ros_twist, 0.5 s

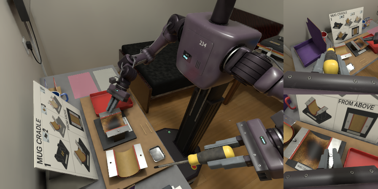R 524 -69 113, 62 31 -73, 44 -90 0, 10. L 414 405 389, 67 -42 -62, -53 -85 0, 29. Base. Camera 666 485 735, -37 -64 -67, -90 44 8

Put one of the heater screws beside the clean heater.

right_twist: {linear: {x: 0.000, y: 0.000, z: 0.009}, angular: {x: 0.01, y: 0.00, z: 0.46}}
right_gripper: {position: 0.000}
left_twist: {linear: {x: 0.000, y: 0.000, z: 0.000}, angular: {x: 0.00, y: 0.00, z: 0.00}}
left_gripper: {position: 0.000}
cmd_vel: {linear: {x: 0.000, y: 0.000}, angular: {z: 0.000}}
